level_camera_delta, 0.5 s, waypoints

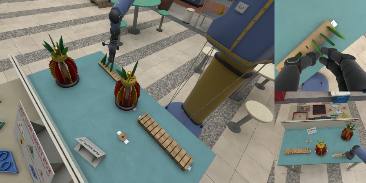R -134 734 957, -13 99 -3, 4 3 100, 0, tips 0 -10 177, 15 10 178, -15 8 178. Base. Camera 813, 10 76 65, 99 -13 0

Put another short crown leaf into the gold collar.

R506431490500504500500t500508496i500494497m500494497 B500500500
